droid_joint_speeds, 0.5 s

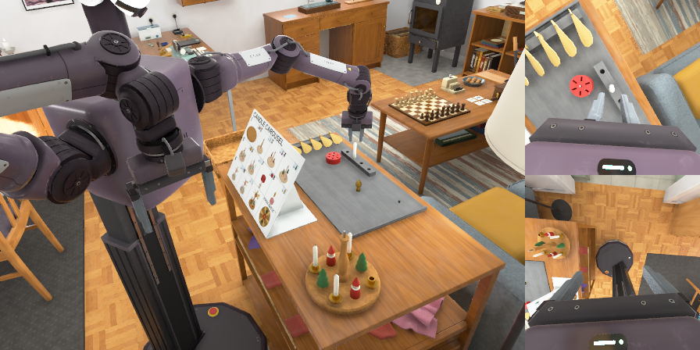R joints 163 47 -116 138 -76 54 -154, 292 -163 1242, 0 0 -100, -50 -87 0, 110. L joints 87 75 -124 47 -59 9 -6, 349 753 907, -7 25 -97, 97 25 0, 28. Torso joints 814. Base. Camera 690 -514 1651, -43 70 -57, 88 47 -9

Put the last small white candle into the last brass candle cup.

[0.00, 0.00, 0.00, 0.00, 0.00, 0.00, 0.00, 0.00, -0.31, -0.15, 0.01, -0.21, 0.21, 0.19, 0.10, 0.74, 0.000, 0.000, 0.000, 0.000]
